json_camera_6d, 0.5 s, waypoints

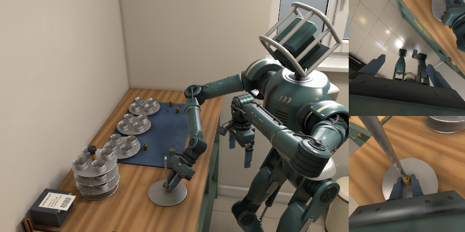R -25 289 1455, -57 82 5, -54 -42 73, 22. L 235 139 1289, 4 86 51, -30 -48 82, 110. Base. Camera 1021, -4 -86 -51
{"right": {"position": [-0.025, 0.289, 1.455], "rotation": [-0.615, -0.389, -0.686, -0.543, -0.421, 0.726], "gripper": 0.022}, "left": {"position": [0.235, 0.139, 1.289], "rotation": [-0.953, 0.184, -0.242, -0.302, -0.479, 0.825], "gripper": 0.110}, "base": [0.000, 0.000, 0.000]}

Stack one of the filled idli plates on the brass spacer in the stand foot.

{"right": {"position": [-0.018, 0.279, 1.455], "rotation": [-0.619, -0.392, -0.681, -0.540, -0.418, 0.731], "gripper": 0.027}, "left": {"position": [0.235, 0.139, 1.289], "rotation": [-0.953, 0.183, -0.242, -0.301, -0.477, 0.826], "gripper": 0.110}, "base": [0.000, 0.000, 0.000]}
